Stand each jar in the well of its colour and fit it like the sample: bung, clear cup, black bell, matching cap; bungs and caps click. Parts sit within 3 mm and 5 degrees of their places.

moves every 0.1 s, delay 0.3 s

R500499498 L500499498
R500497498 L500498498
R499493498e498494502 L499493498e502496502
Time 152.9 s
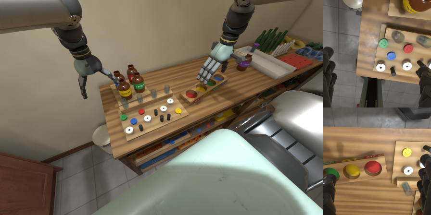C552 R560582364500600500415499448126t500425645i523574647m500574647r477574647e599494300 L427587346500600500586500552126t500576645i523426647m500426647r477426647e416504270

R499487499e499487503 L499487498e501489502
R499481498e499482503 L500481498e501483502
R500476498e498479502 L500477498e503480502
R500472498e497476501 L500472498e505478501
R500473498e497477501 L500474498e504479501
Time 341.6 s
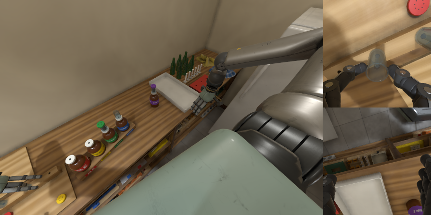C552 R563640360500600500415501448126t500425645i523574647m500574647r477574647e608525318 L315672255500600500402500479032t500526645i523399631m500476647r477398629e357558208

L501475499i500506505r500506505
L503474500i500507504r500507505
L510472505r500506504
L518472511i500502501
L528473518i500497498r500504502
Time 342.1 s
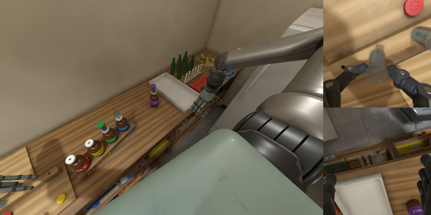C552 R564640360500600500414501448126t500425645i523574647m500574647r477574647e608525318 L315665255500600500402500479029t500525645i523408637m500478646r477406636e357555205

L536475523r500504502
L540475525e501489507
L540475525r500505502e501489511
L540476525e501489514
L540476525r500505502
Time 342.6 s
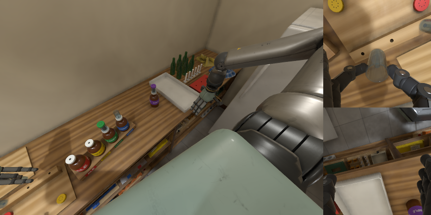C552 R563640360500600500414501448126t500425645i523574647m500574647r477574647e608525318 L329649264500600500402500479029t500524645i523415642m500478646r477415642e357547202

L540476524r500504502e502487519
L540476525e504482524
L540476525e505479525
L539477524e507478527
L540479525e508480529
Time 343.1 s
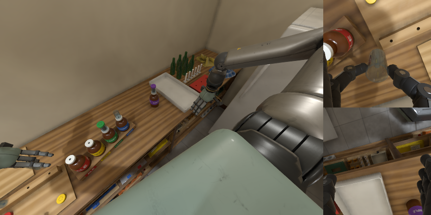C552 R563640360500600500414501448126t500425645i523574647m500574647r477574647e608525318 L351636278500600500402500479029t500524645i523414642m500478646r477421644e358540210

L542483526e511480533
L543491527e512486536
L542498526e513493537
L540503525
L536505523500500500500
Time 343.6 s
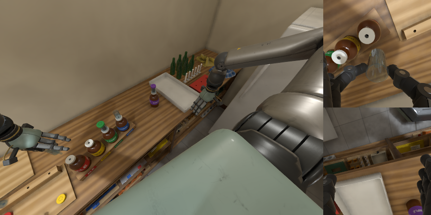C552 R563640360500600500414501448126t500425645i523574647m500574647r477574647e608525318 L373625293500600500402500479029t500524645i523414642m500478646r477422645e363529225

L528507517
L520507512
L510504505
hold
hold
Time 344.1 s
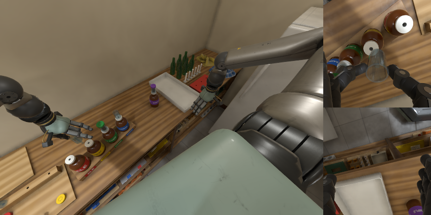C552 R563640360500600500414500448126t500425645i523574647m500574647r477574647e607524317 L391627304500600500402499479029t500524645i523414642m500478646r477422645e368529239

L499500498
hold
hold
L499499498
hold
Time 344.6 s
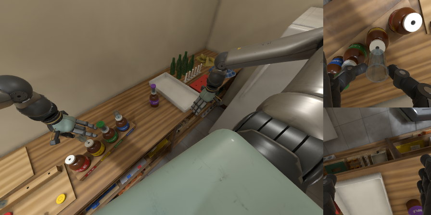C552 R563640360500600500415501448126t500425645i523574647m500574647r477574647e608524317 L393629306500600500402500479029t500524645i523414642m500478646r477422645e369530241

hold
L499500498
hold
hold
L500505498
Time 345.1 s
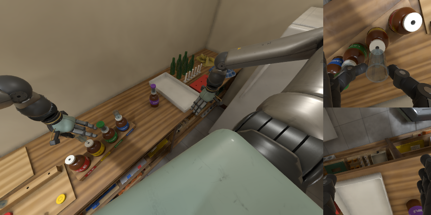C552 R563640360500600500414500448126t500425645i523574647m500574647r477574647e608524317 L393629306500600500402500479029t500524645i523414642m500478646r477422645e369530241

L500511498
L499512498501500500500
L499509499
hold
L500500498
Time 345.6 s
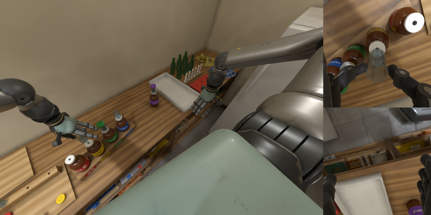C552 R563640360500600500414500448126t500425645i523574647m500574647r477574647e607524317 L393632306500600500402500479029t500524645i523413642m500478646r477422645e368532241

L500499498
hold
L500501498t500492498i500498499m500512497
L500512498t500497499i500499500m500504499
L499521498t500501500m500499500e501510506
L499519499e502508507
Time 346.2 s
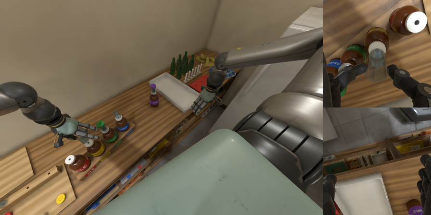C552 R563640360500600500415500448126t500425645i523574647m500574647r477574647e607524317 L393634306500600501402500479029t500524645i523413642m500478646r477422645e368533241

L500509499t500501500
L500495498t500501500m500500499
L498483496t500503500m500497500r500498499
L494477494t500508500i500493495m500492500r500491495
L489477490t500508500i500494496r500486492
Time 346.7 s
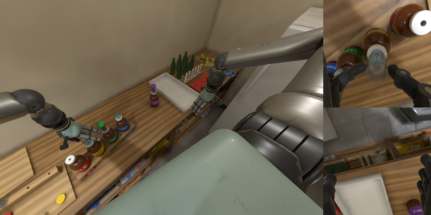C552 R563640360500600500415500448126t500425645i523574647m500574647r477574647e608525317 L393642306500600501402500479033t500526645i523414642m500475647r477422645e368537243

L478481483t500506500i500489492m500495500r500486492
L467485476t500503500i500492494r500487492
L460492470t500501500i500489491r500489492e489496467
L456498467i500491492r500491493e489499464
L456505467i500491493e490506467
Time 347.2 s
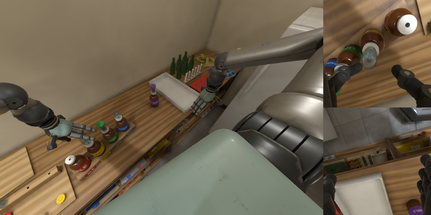C552 R563640360500600500415500448126t500425645i523574647m500574647r477574647e607525317 L387631302500600501402500479046t500533645i523410639m500469646r477410639e365532236

L458512468i500493494e492509471
L458517468499500500500i500496496r500499499e493511473
L458518469i500498498e495510477
L458518469
L458518469
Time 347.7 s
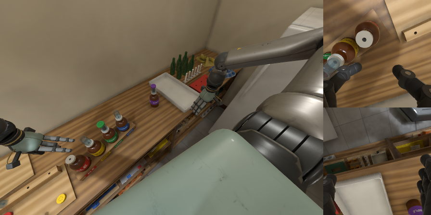C552 R563640360500600500415501448126t500425645i523574647m500574647r477574647e608525318 L365632286500600501402500479048t500534645i523399631m500468646r477398630e360533217

L459518469e497517481
L459518469
L459518469
L459518469e498516489
L460518470e499516494
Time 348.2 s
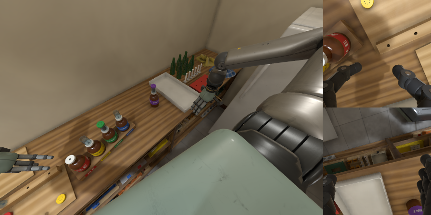C552 R563639360500600500414500448126t500425645i523574647m500574647r477574647e608524317 L340643268501600500402501479048t500534645i523398629m500468646r477398629e357541202

L458519468e499514499
L458518469e499516503
L459517470e500513509
L463517472e500516513
L467516476e502519516
